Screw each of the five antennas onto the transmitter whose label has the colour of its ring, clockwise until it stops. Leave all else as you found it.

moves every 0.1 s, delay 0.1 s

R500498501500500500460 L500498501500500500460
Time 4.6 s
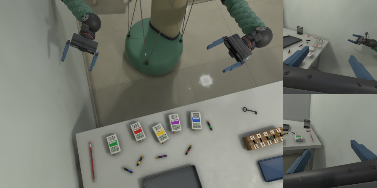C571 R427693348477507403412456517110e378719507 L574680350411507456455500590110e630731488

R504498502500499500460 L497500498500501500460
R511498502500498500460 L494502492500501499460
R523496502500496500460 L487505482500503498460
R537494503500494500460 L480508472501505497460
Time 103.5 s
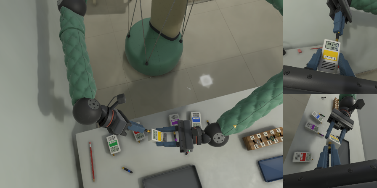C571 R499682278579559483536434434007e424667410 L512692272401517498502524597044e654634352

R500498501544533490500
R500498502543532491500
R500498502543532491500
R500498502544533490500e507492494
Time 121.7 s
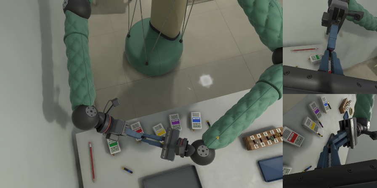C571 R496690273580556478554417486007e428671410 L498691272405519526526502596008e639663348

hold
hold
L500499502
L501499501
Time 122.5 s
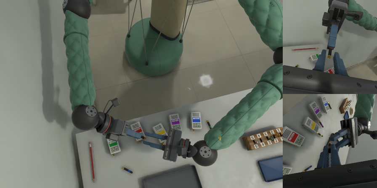C571 R495689273579557478555418486007e428670410 L501691271405519525526502596022e640662349

R494493504498499501500 L506497494500492501500
R492492504495497501500e502491496 L498497493500487501500
R491491504490493502500 L489497492501482502500
R492489504482487505500 L484497492502478503500
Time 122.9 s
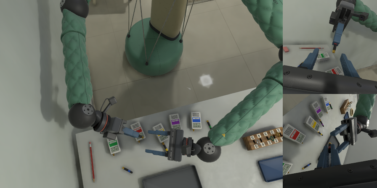C571 R493687274579557478557418493007e425670410 L502690268402518511512501599060e644660351

R494489503475482507500 L482499492502476503500
R496488503470478509500 L483499492503475502500
R499488504466475509500 L485500493504474502500
R503486505465473508500 L485504494505473502500
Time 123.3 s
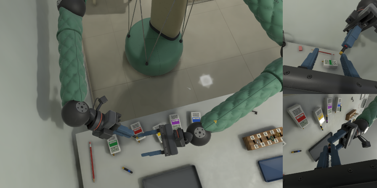C571 R488684274577559476563433539008e422668411 L495690264404515478477497597061e647660353

R505485505465471507500e512493492 L485508494507472502500
R506485505465470507500e511491492 L487510494508472502500
R505485505465470507500 L490512495508471501500e482504486
R499489505466472507500 L494510499509472500500e480509488
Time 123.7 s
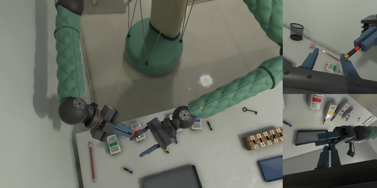C571 R488679275578558477543477587006e421667411 L491694262418515445443485581060e646661353

R495489504465473508500 L497512504510473499500
R495489503465474508500 L499514507511474498500
R496489503465474509500 L500516510512475498500
R496489503464475510500 L501516513513475497500
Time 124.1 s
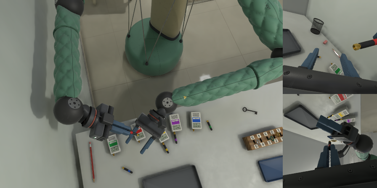C571 R486676275580556479505529596006e421667411 L490700263445527421417476550060e639665349

R496488503463475511500 L501517516514474496500
R495489503464475510500e503491495 L502516519515475495500
R496489503464475510500 L502515522516475494500
R496490503467477509500 L503513524516476492500
